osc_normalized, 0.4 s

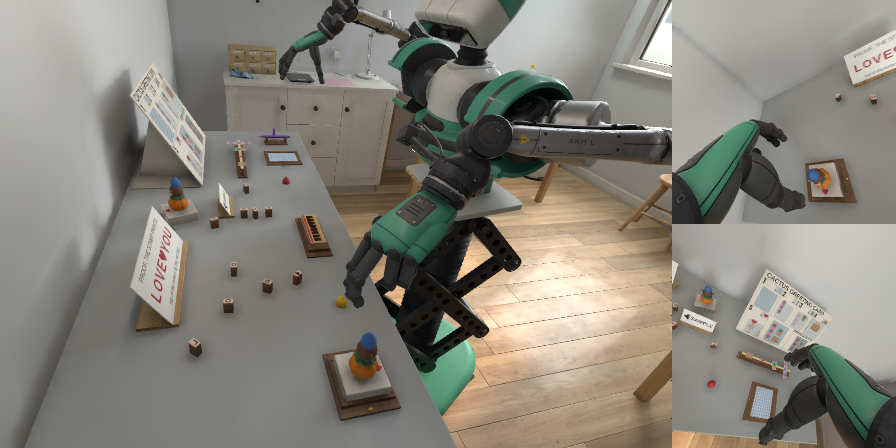R 343 -383 306, 1 0 -100, 97 -26 1, 96, tips 15 -12 123, 21 106 124, 4 106 125, -13 107 122, -28 104 102. L 386 429 217, 1 0 -100, -93 -36 -1, 79, tips 15 0 125, 24 -94 125, 6 -94 126, -10 -40 66, -21 -39 59. Base. Camera 583 775 550, -28 -80 -54, -96 26 10

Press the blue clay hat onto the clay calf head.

[0.000, 0.000, 0.000, 0.000, 0.000, 0.000, -1.00, 0.000, 0.000, 0.000, 0.000, 0.000, 0.000, 0.000, 0.000, 0.000, 0.000, 0.000, 0.000, 0.000, 0.000, 0.000, 0.001, -0.001, 0.021, 0.000, 0.000, 0.000, -0.65, 0.000, 0.000, 0.000, 0.000, 0.000, 0.000, 0.000, 0.000, 0.000, 0.000, 0.000, 0.000, 0.000, 0.000, 0.000, 0.000, 0.000, 0.000]
